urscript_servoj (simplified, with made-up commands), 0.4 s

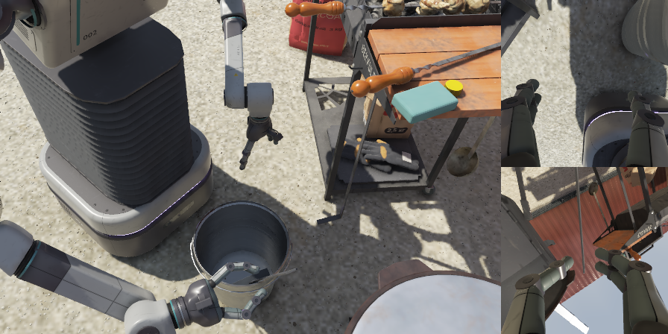R joints 60 42 -77 67 12 50 -32, 715 -155 508, 43 90 -1, -82 39 41, 31, tips 0 -25 145, 12 23 147, -12 23 147. L joints 5 39 -38 114 14 -73 136, 374 254 308, 0 0 -100, 0 -100 0, 126, tips 0 75 145, 12 -74 147, -12 -74 147. Torso joints 35. Camera 965 -459 1378, -41 47 -78, 75 66 0
right: servoj([1.0473, 0.7375, -1.3435, 1.1683, 0.2115, 0.8686, -0.5563])
right: rq_move(192)
right: set_thumb([0.000, -0.025, 0.145])
right: set_index([0.012, 0.023, 0.147])
right: set_middle([-0.012, 0.023, 0.147])
left: servoj([0.0936, 0.6720, -0.6567, 1.9894, 0.2449, -1.2696, 2.3776])
left: rq_move(0)
left: set_thumb([0.000, 0.075, 0.145])
left: set_index([0.012, -0.074, 0.147])
left: set_middle([-0.012, -0.074, 0.147])
set_torso([0.035])

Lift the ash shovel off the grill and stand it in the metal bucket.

right: servoj([1.0298, 0.8303, -1.3273, 1.2525, 0.2113, 0.8811, -0.5455])
right: rq_move(171)
right: set_thumb([0.000, -0.030, 0.145])
right: set_index([0.012, 0.029, 0.146])
right: set_middle([-0.012, 0.029, 0.147])
left: servoj([0.0943, 0.6722, -0.6564, 1.9899, 0.2453, -1.2707, 2.3775])
